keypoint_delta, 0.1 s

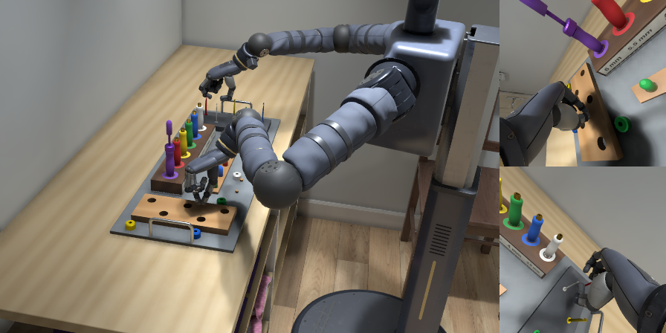R -71 750 1717, -13 99 0, -99 -13 -1, 12, tips 17 28 106, 17 66 108, 6 44 74, -10 40 66, -21 39 59. L -81 800 1224, 0 94 -34, 100 0 -2, 0, tips 15 -41 124, 17 -52 126, 6 -43 74, -10 -40 66, -21 -39 59. Base. Camera 854, 2 50 87, 100 -5 0

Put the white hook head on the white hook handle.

R500501501504500499495499499t500499501i500501500m500500500l500500500 L500500501499501499499501499t500496498i501506498m500500497r500500497l501500497 B500500500
